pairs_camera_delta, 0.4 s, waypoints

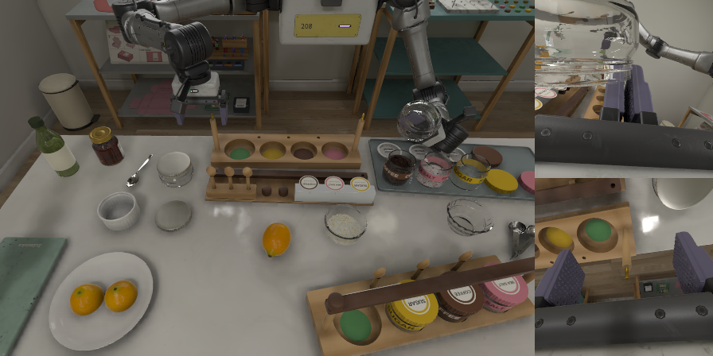R -156 -148 751, 0 68 74, -100 0 1, 94. L 356 -157 790, -86 -24 -45, 1 -88 47, 5. Base. Camera 646, -1 -68 -74

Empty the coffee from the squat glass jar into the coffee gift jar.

R: position x=+0 y=+0 z=+0 | L: position x=+0 y=+0 z=+0 rotation rx=-0.2 ry=+0.0 rz=+0.0 grip=-5 | base forward=+0 left=+0 turn_left=+0.0
